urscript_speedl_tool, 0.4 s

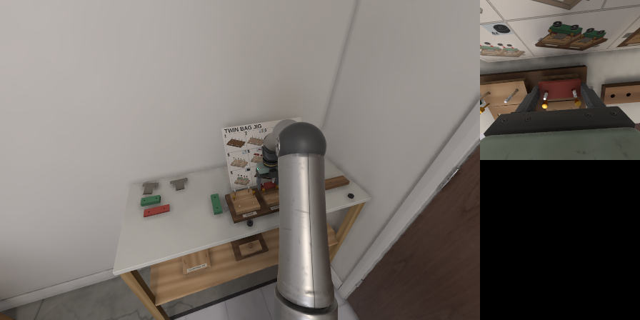R 128 620 652, 0 100 0, 95 0 30, 79. Base. Camera 677, 0 59 81, 100 0 0

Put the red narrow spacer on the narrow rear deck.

speedl(in_tool([0.000, 0.000, 0.022, 0.00, 0.00, 0.00]), a=5)
rq_move(97)
set_base([0.000, 0.000, 0.000])
